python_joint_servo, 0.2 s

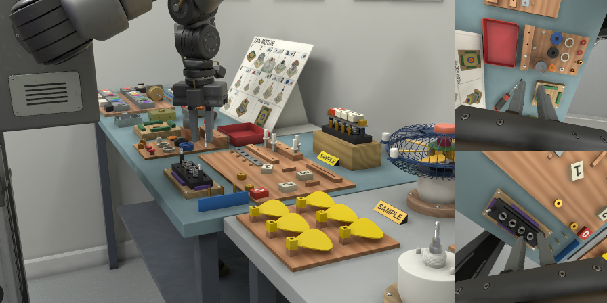R joints 114 0 -114 126 -57 6 -23, 358 -37 966, 0 1 -100, 84 -55 0, 22. L joints 134 46 -129 120 -71 22 -113, 450 350 1074, 0 0 -100, -100 0 0, 21. Torso joints 748. Base. Camera 69 -1175 1274, 28 92 -28, 95 -30 -3
right.servo_j([1.985, -0.004, -1.989, 2.206, -0.994, 0.097, -0.407])
right.gripper.move(0.022)
left.servo_j([2.333, 0.810, -2.255, 2.092, -1.247, 0.387, -1.977])
left.gripper.move(0.021)
torso.move(0.748)
base.move(0.000, 0.000, 0.000)

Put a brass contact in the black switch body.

right.servo_j([1.956, 0.128, -2.051, 2.239, -1.007, 0.048, -0.039])
left.servo_j([2.332, 0.812, -2.256, 2.093, -1.246, 0.384, -1.977])
torso.move(0.749)
